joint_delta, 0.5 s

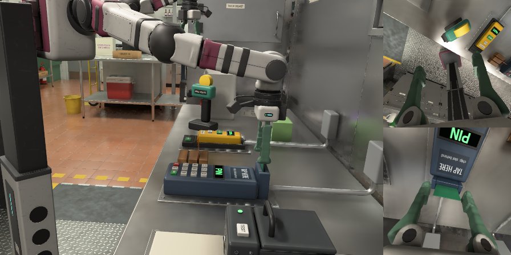R joints 0 76 43 -100 80 0, 282 -636 117, 0 0 -100, 72 70 0, 68. L joints 97 -3 26 -160 115 -150, 523 -63 355, 0 0 -100, 0 -100 0, 100. Torso joints 904. Camera -362 -1099 397, 64 72 -28, 76 -65 3

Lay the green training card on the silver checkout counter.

R498500503501499502483 L499500502500501500500
